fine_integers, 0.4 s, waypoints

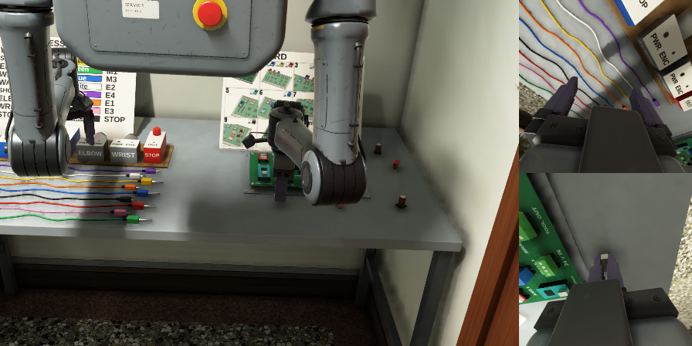R 300 -209 28, 0 1 -100, -100 4 0, 11. L 380 320 103, 0 0 -100, 64 -77 0, 94. Base. Camera -847 -104 696, 88 -4 -47, -1 -100 5
30009,-20913,2840,-21712,22627,42,1084,37997,32008,10251,29524,10666,-25,9400,0,0,0

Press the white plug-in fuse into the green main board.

32684,-25366,6997,-21854,22480,43,584,38009,31983,10254,29521,10666,-24,9400,-1,4,0
